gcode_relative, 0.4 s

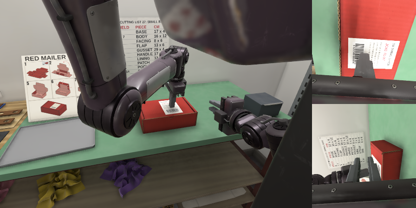R 315 -133 140, 98 0 -18, -18 0 -98, 15. L 440 -22 94, 14 0 -99, 99 1 14, 0. Base. Camera -145 192 434, 85 -21 -48, -24 -97 0

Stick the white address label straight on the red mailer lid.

T1 G91 G1 X-0.3 Y0.2 Z0.4
T2 G91 G1 X-12.6 Y0.6 Z-16.7
